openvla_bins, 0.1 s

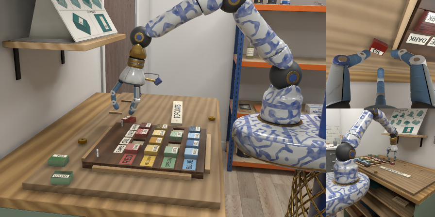R -129 -3 1205, -21 95 22, -46 10 -88, 53, tips 0 -35 147, 30 17 147, -30 17 147. Base. Camera 418, 3 -96 -28

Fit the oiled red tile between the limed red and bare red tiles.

130 128 129 131 137 120 96 128 128 128 128 128 128 128 128 128 128 128 128
